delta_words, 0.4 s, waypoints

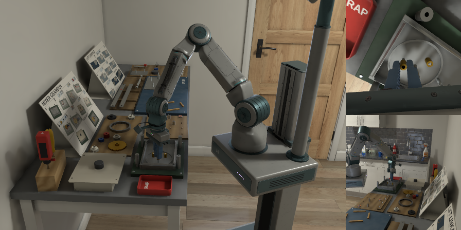R -56 777 1222, 1 100 0, -57 1 82, 12. Base. Camera 842, 0 44 90, 100 -1 0

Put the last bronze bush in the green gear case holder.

R down 17 close 12 B500500500
